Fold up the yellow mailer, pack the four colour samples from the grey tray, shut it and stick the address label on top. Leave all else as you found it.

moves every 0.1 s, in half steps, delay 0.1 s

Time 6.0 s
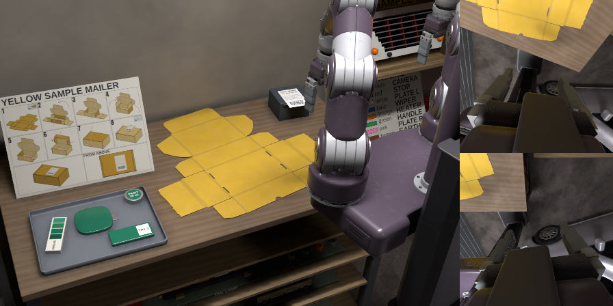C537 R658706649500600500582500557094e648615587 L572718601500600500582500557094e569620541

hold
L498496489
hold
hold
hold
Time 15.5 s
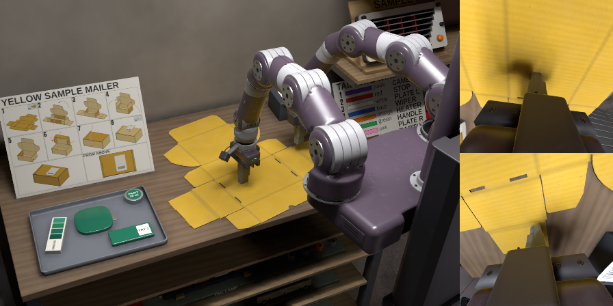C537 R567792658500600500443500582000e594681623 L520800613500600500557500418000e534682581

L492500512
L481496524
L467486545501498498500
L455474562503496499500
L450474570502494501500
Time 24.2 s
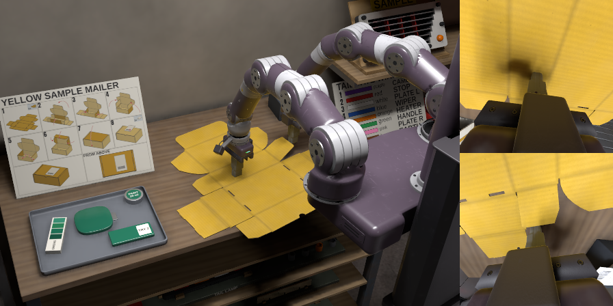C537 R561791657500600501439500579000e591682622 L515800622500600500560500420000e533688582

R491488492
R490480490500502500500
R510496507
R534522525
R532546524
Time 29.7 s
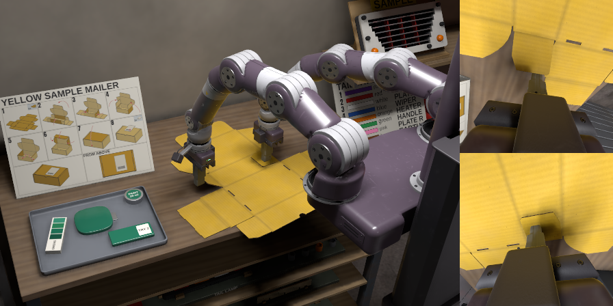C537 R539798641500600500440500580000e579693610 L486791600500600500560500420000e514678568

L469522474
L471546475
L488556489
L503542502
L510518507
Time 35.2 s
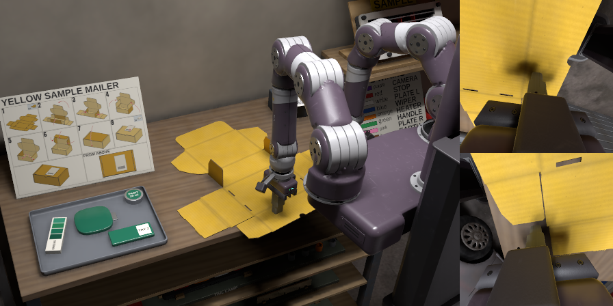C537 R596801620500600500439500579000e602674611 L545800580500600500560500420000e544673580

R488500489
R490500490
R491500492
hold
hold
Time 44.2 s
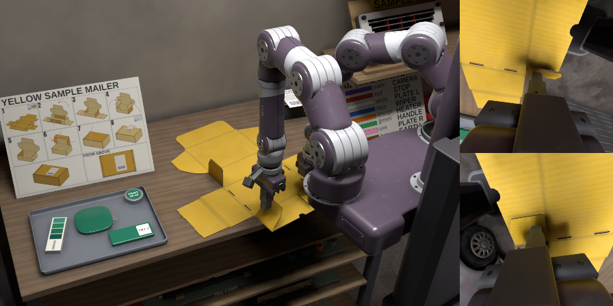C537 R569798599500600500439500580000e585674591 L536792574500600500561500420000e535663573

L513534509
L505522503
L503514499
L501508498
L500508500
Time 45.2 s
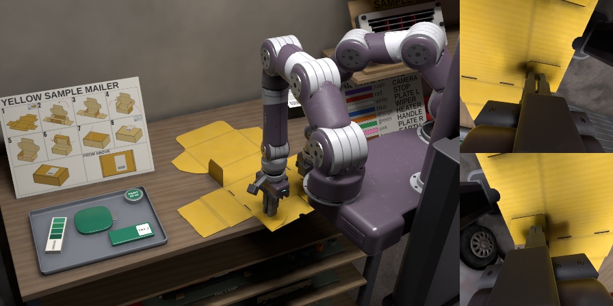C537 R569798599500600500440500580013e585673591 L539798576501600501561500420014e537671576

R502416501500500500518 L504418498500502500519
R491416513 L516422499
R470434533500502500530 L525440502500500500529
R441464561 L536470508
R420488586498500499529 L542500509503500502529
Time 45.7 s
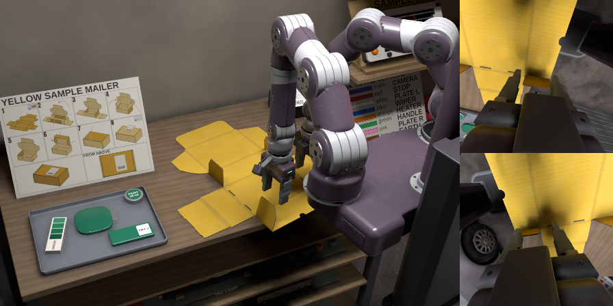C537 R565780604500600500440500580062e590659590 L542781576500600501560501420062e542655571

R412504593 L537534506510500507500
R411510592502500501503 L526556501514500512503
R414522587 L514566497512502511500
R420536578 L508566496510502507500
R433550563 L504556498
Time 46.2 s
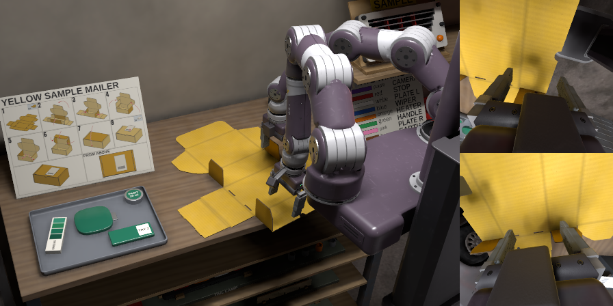C537 R542782628501600499440501580094e583672601 L549792577493599509559511420094e552664577

R447560549 L502542497
R469566527 L501526498
R489564509 L501514498
R499544502
R501524498
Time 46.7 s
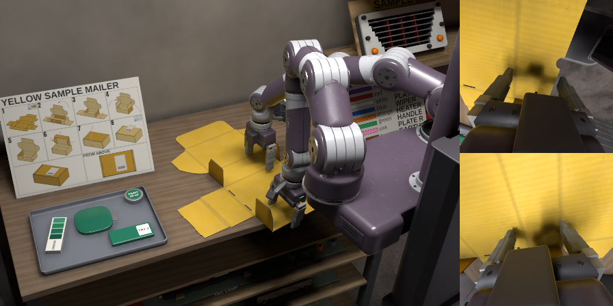C537 R533798637501600500440501580094e579697605 L549801577492599511559513420094e552675580

R501514498
R501512498
R503514499
R503518499
hold
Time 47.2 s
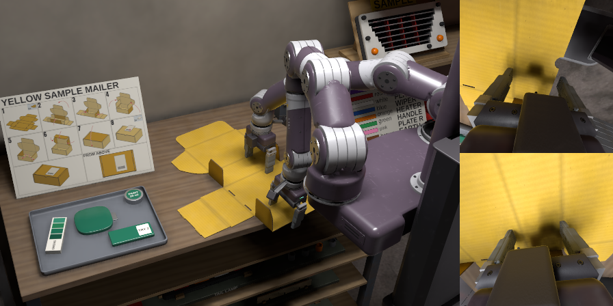C537 R533800637500600500440500580093e579701605 L549801577492599511559513420094e552675580

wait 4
L499500502
hold
hold
L499500502
hold
hold
L497500505
L493500507500498500500
L490500510
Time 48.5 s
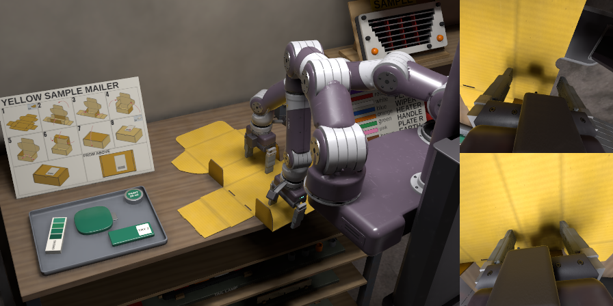C537 R533800637500600500440500580093e579701605 L549801578492599511559513420094e551675580

L492500512
L492500512
L493498510
L493498510
hold
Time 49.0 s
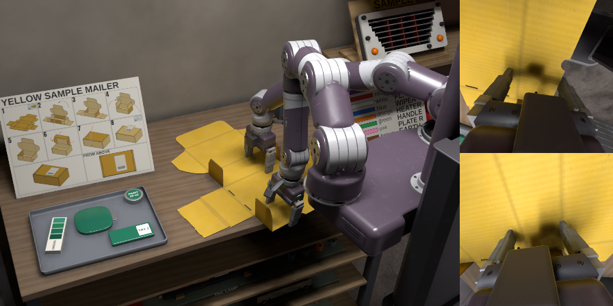C537 R533800637500600500440500580093e579702605 L547801579493599510560513421094e550675580

hold
L497500508
L497498508
L497486508
L496474509
L494460513
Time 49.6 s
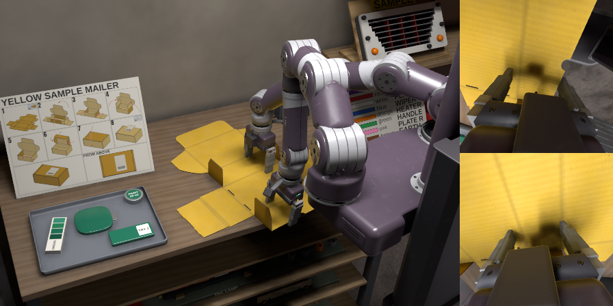C537 R533800637500600500440500580094e579702606 L547800579493599510560512421094e550674580

L489452517
L492466516
R505520496
L497496512
hold
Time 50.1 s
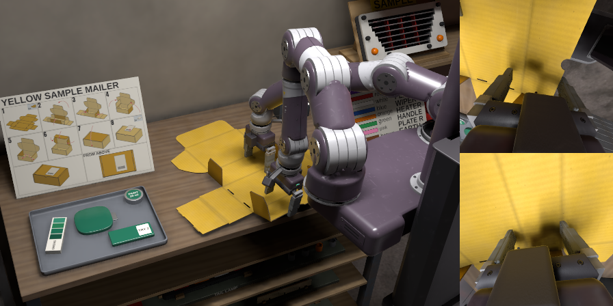C537 R532799637500600499440501580093e579702606 L546792580493599509559512420094e549666578

L495494514
L489476524
L478458536
L468456551507498505500
L463464555510498507500
L463476555513498509500
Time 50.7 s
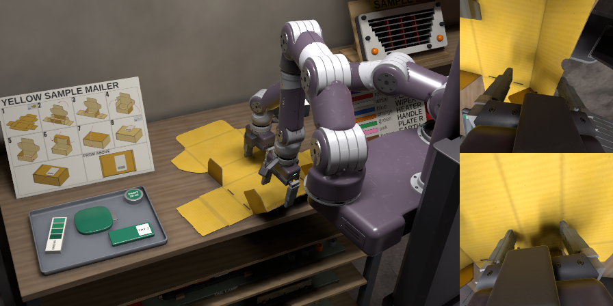C537 R532800637500600500440499580093e579702606 L543786585492599510559512420094e548659576

L466486547513498509500
L477494530
hold
hold
hold
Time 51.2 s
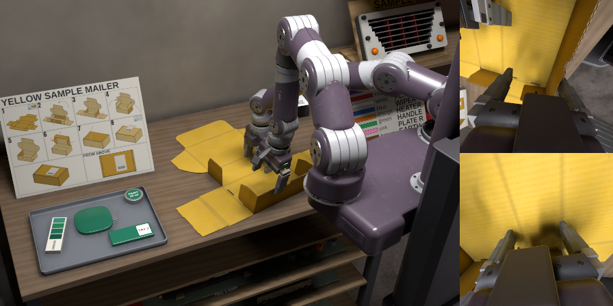C537 R532800637500600500440500580093e579702606 L537782594488598516559520422094e546657575

hold
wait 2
L494504513502502501500
L489510519
L489522517500502500500
L494536508497500498500
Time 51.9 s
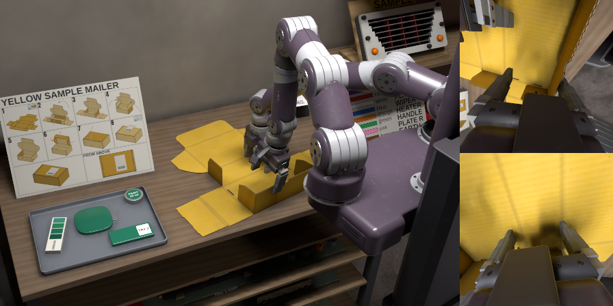C537 R532800637500600500440500580093e579702606 L535783596488598516558520421094e545658576

L498550503488500492500
L499556504481500485500
L502548508484500484500
L499536504486500488500
L496528502486500493500
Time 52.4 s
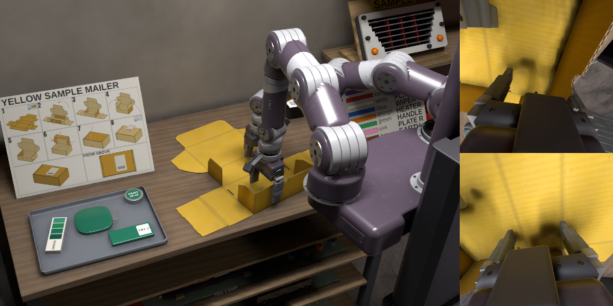C537 R532800637500600500440500580093e579702606 L536795596499600504559504419094e540669582

L497526501488500497500
L497520501
L499516502
L500512500
L501514498
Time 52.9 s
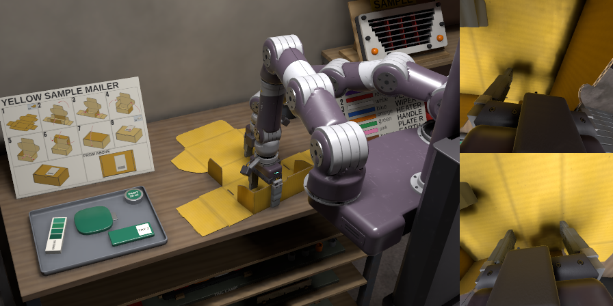C537 R532800637500600500440500580093e579702606 L535800596501600498559497419094e539674584

L503516495
L503518495
L503518495495500497500
L503516495
hold
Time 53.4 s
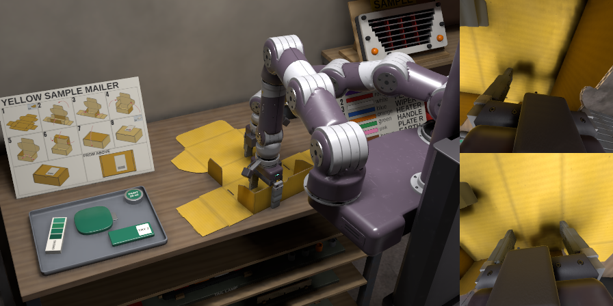C537 R532800637500600500440500580093e579702606 L536800596500600501559501419094e539674584

L503516495492500494500
hold
hold
hold
R506510495
R506500495
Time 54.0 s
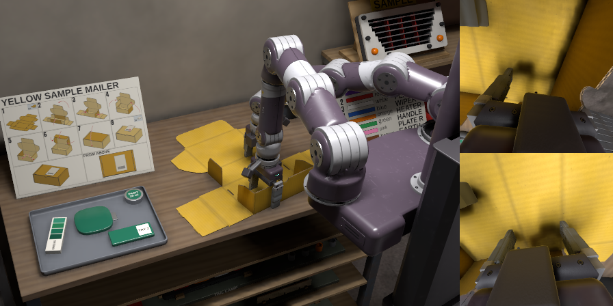C537 R532800637500600500440500580093e579702606 L536800596500600501559501419094e539674584

R509490501
R512482511500502500500
R521482526
R530490538
R527496535
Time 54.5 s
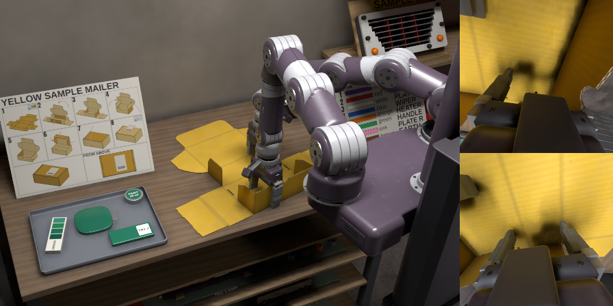C537 R535797639500600500441500581094e580698607 L536800596500600501559501419094e539674584

R520500524
R509500511
hold
hold
hold
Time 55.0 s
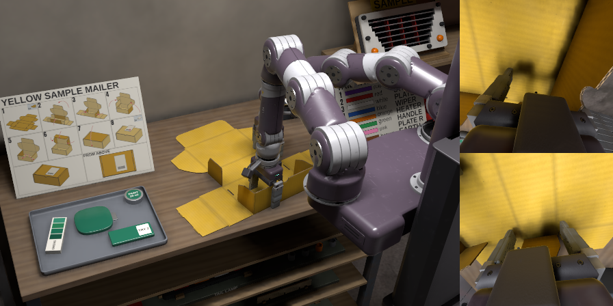C537 R539796645500600500441500581094e582697610 L536800596500600501559501419094e539674584

hold
hold
R501502503
hold
hold
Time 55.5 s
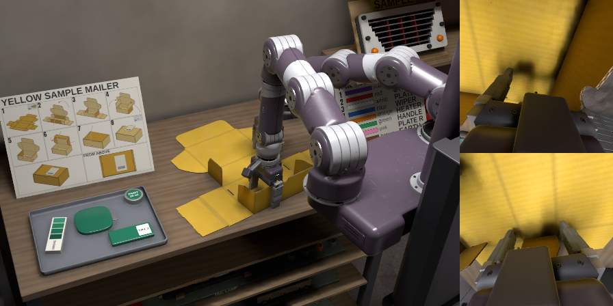C537 R539797645500600500441500581094e582697610 L536800596500600501559501419094e539674584

hold
R508498506
R517498514
R525498517
R527494514
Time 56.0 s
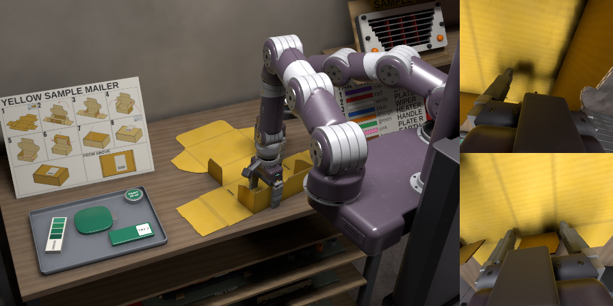C537 R542797647500600500441500581094e583697611 L536800596500600501559501419094e539674584

R519492504
R512492496
R507492493
R506488492
R506486492
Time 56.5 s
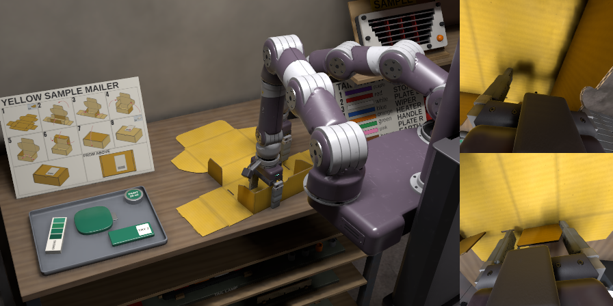C537 R545795647499600500441499581094e585692613 L536800596500600501559501419094e539674584

R510482490
R512476486
R514472483
R517472478
R521472473
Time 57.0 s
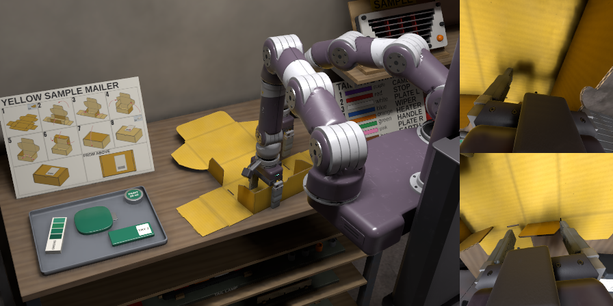C537 R547788645499600501441498581094e585684612 L536800596500600501559501419094e539674584

R522476471
R521484473
R515494481
hold
hold
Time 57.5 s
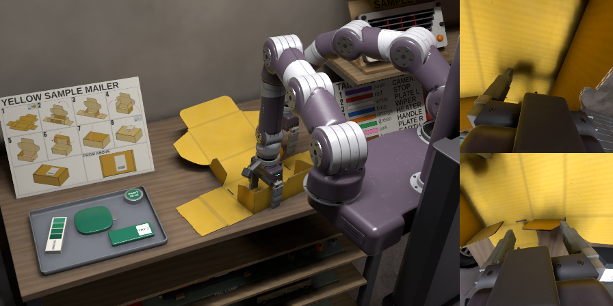C537 R549782641498600502441497581094e587675609 L536800596500600501559501419094e539674584

hold
R516498484495500494500
R524490473493500493500
R530486463491502492500
R535486456488502492500
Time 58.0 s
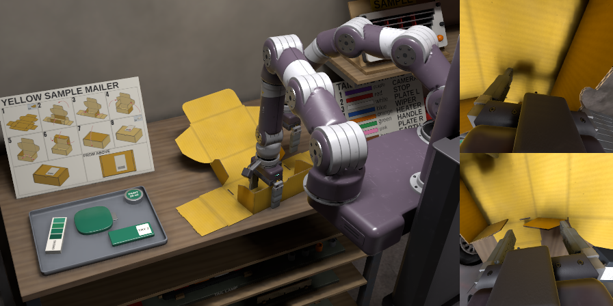C537 R551780639500600500441500581094e587673608 L536800596500600501559501419094e539674584

R537492453488500492500
R537500453491500492497e511486483 Le495518504
R535510456
R531518461495500494489
R527524468495500497500
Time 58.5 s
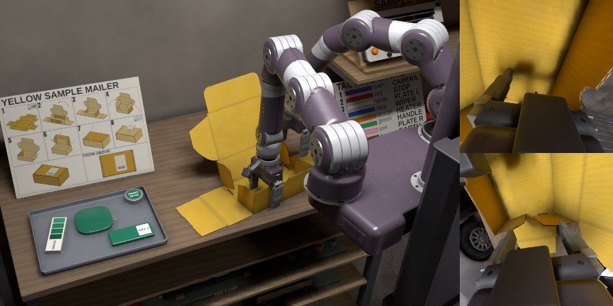C537 R559778628502600497442504581080e590666604 L536800596500600501559501419094e539674584

R520524477497500498489
R515522486498500499500
R510518490500500500500
R506518495503500499500
R504518498503500499500
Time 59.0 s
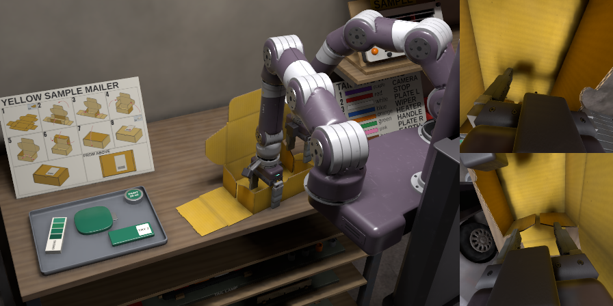C537 R562780624501600498442502581069e591665602 L536800596500600501559501419094e539674584

hold
hold
hold
L503500495
L502480497493500495500
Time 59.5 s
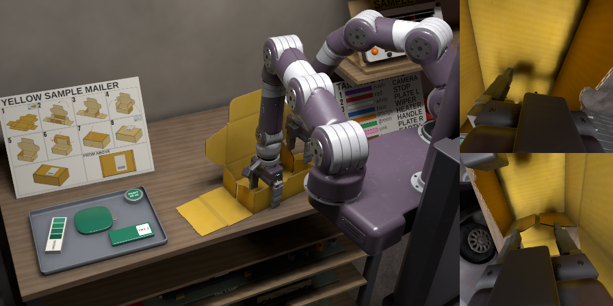C537 R562781624500600499442501581069e591665602 L536800596500600501559501419094e539674584

L501448498
L499420502498502499500
L500408500500502500500
L497412498502500501491
L481428492502488501500
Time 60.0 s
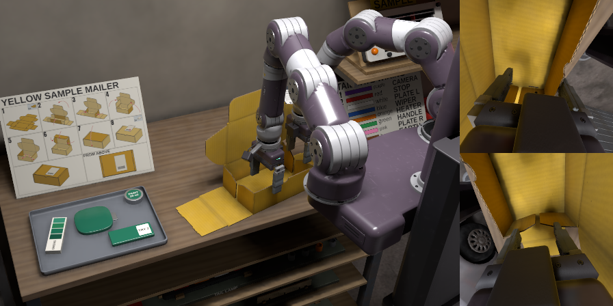C537 R562781624500600499442501581069e591665601 L536783595501600500559500419093e540661580

L462448484500474500481
L440472471498456499500
L422492461497442501480
L413504457497436501500
L413506457499436502483
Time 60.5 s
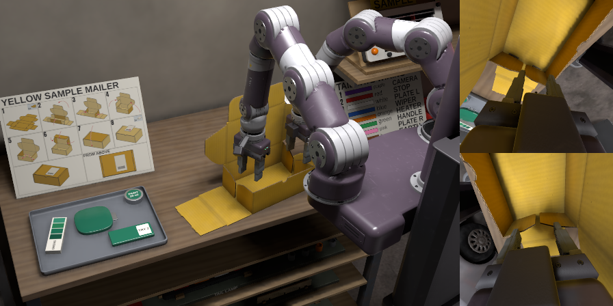C537 R562781624500600499442501581069e591665601 L521774589501600501583500444045e532650571

L414510456499434502500
L417514455499434502491
L420524455500434500500
L421530456499436502491
L421536453499436502500
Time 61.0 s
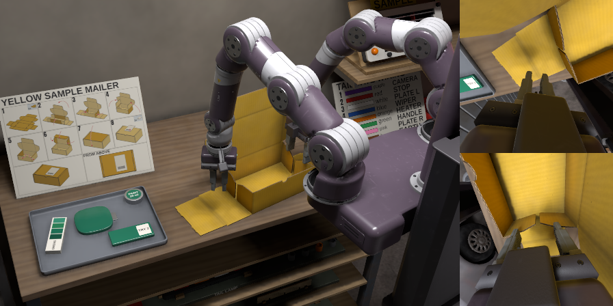C537 R562781624500600499442501581069e591665601 L499779577501600501600499499010e516654562

L422540454499436502489
L428544456499438502500
L436546459499444502500
L451554469499458502500
L469558481499474502500
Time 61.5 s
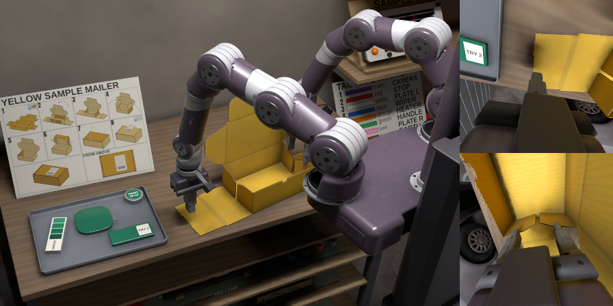C537 R562781624501600499442501581069e591665601 L480790566501600501586499551000e501666552

L487554491499486502500
L497542498
L502528501
L503514502
L504508501
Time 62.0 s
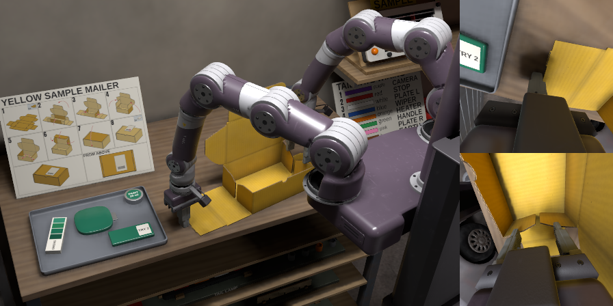C537 R562781624500600499442501581069e591665602 L476801564501600500581499558000e497678551

hold
hold
L506506502500502500500
L509504504
L513504506
L513504509
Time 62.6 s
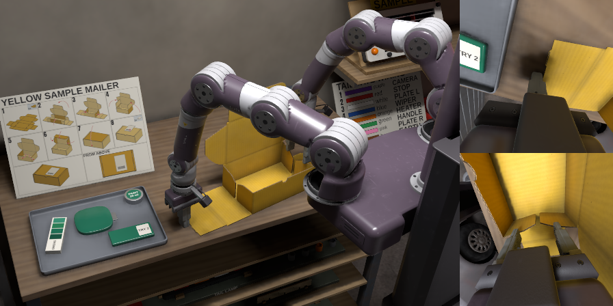C537 R562781624501600499442501581069e591665602 L477801564500600500582500558000e497678551

hold
L505504506501502498500
hold
hold
L508504506
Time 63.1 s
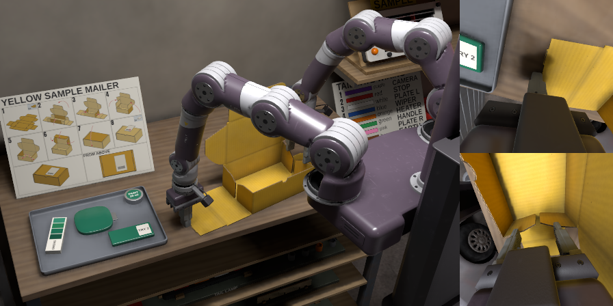C537 R562781624501600499442501581069e591665602 L478801564500600500582500557000e498678552

hold
hold
L508500506
L508496506
L508486506
L508476506
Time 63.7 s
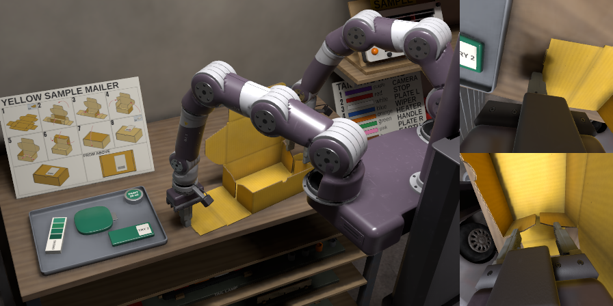C537 R562781624501600499442501581069e591665602 L478801565500600500582500557000e498677552

L512464508
L515460510
L512472508
hold
hold
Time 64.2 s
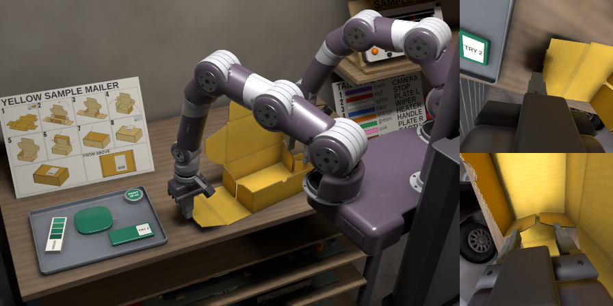C537 R562781624501600499442501581069e591665602 L479793566499600501582500557000e500670552

hold
L516482508
L526464515
L534458521
L537462523
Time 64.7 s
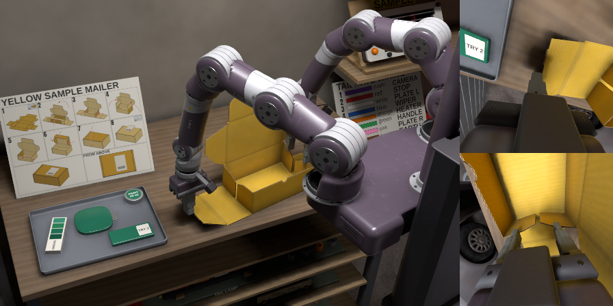C537 R562781624501600499442501581069e591665602 L480789567499600501582500557000e502667553

L539470524
L535480524
L510492510
L485504494
L460524480
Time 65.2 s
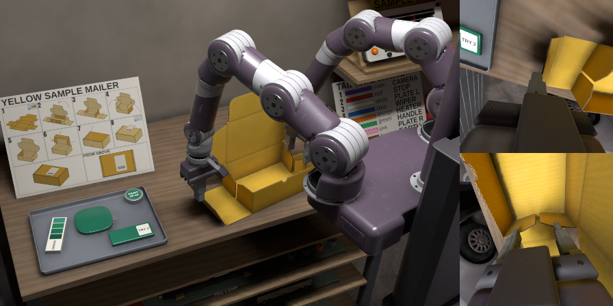C537 R562781624501600499442501581069e591665602 L487782571500600500582500557000e507660555

L449540472
L458558473
L474566482
L492560494
L507542505
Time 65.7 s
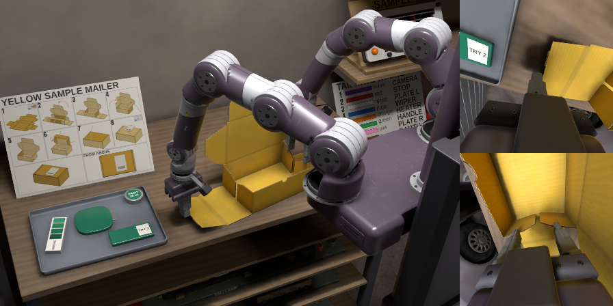C537 R562781624501600499442501581069e591665602 L476794565501600501582499557000e499672551

L513510509
L515482510
L517468511
L520466514
L525464517
